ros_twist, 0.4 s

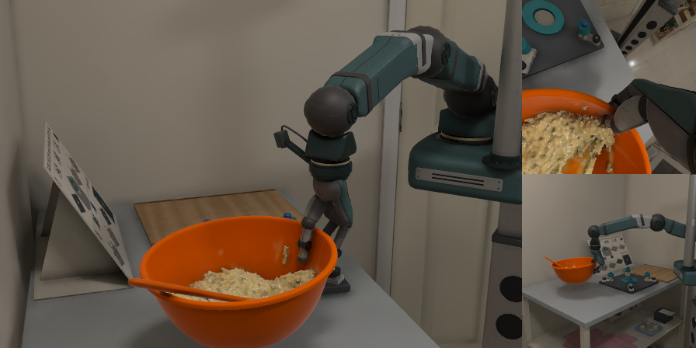R 132 686 171, 27 51 -82, -36 -74 -57, 0, tips 16 42 123, 22 55 127, 4 55 125. Base. Camera -313 1590 606, 48 -83 -28, -86 -50 0

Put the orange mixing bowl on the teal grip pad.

twist: {linear: {x: 0.002, y: 0.000, z: 0.012}, angular: {x: 0.00, y: 0.00, z: 0.00}}
gripper: {position: 0.000}
thumb: {thumb_x: -0.001, thumb_y: -0.004, thumb_z: 0.004}
index: {index_x: 0.000, index_y: 0.002, index_z: 0.002}
middle: {middle_x: 0.000, middle_y: 0.000, middle_z: 0.000}
cmd_vel: {linear: {x: 0.000, y: 0.000}, angular: {z: 0.000}}
